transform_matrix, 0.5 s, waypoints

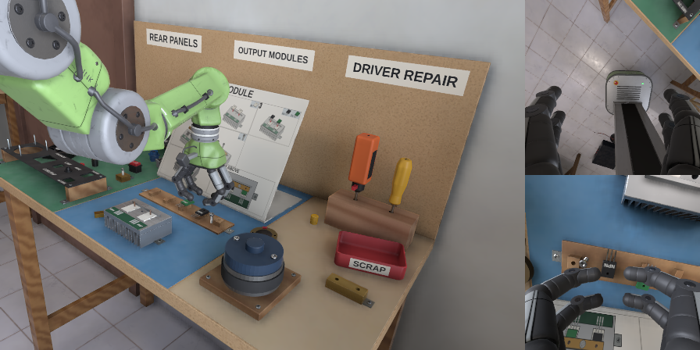R 472 -341 841, 0 0 -100, 43 90 0, 25, tips 18 -20 131, 18 21 131, -18 20 131, -18 -20 131. L 351 166 1024, 0 0 -100, 0 -100 0, 126, tips 18 74 147, 18 -74 147, -18 -74 147, -18 74 147. Base. Camera -291 -418 1227, 92 -7 -38, -4 -100 9
right matrix: -0.903 0.429 -0.005 0.472 0.429 0.903 0.004 -0.341 0.006 0.002 -1.000 0.841; gripper: 0.025; thumb: 0.018 -0.020 0.131; index: 0.018 0.021 0.131; middle: -0.018 0.020 0.131; ring: -0.018 -0.020 0.131
left matrix: 1.000 0.000 -0.001 0.351 0.000 -1.000 0.000 0.166 -0.001 0.000 -1.000 1.024; gripper: 0.126; thumb: 0.018 0.074 0.147; index: 0.018 -0.074 0.147; middle: -0.018 -0.074 0.147; ring: -0.018 0.074 0.147
base: 0.000 0.000 0.000

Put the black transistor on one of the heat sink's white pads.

right matrix: -0.913 0.407 0.002 0.480 0.407 0.913 0.004 -0.351 0.000 0.005 -1.000 0.835; gripper: 0.026; thumb: 0.018 -0.021 0.131
